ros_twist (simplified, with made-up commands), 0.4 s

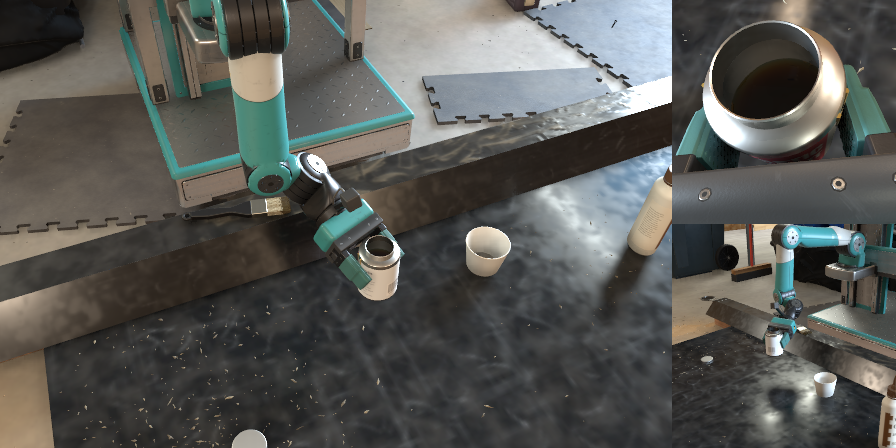R 755 -28 213, 86 32 -41, 35 -94 0, 64. Camera 1303 -333 957, -64 27 -72, 39 92 0

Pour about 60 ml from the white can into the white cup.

twist: {linear: {x: -0.012, y: 0.257, z: 0.006}, angular: {x: -0.22, y: -0.05, z: 0.59}}
gripper: {position: 0.050}
